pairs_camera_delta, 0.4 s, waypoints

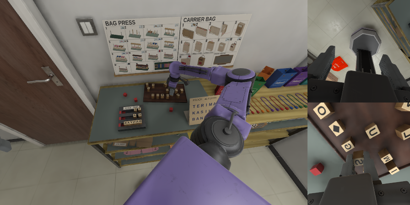R 135 -75 857, 0 63 78, 37 -72 59, 21. L -394 132 254, 0 63 78, 69 -56 45, 94. Head -46 51. Camera 686, 0 -63 -78

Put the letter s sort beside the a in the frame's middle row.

R: position x=-77 y=+33 z=-43 rotation rx=+0.2 ry=-2.4 rz=-2.9 grip=-21 | L: position x=+0 y=+0 z=+0 rotation rx=+0.0 ry=-0.1 rz=-0.1
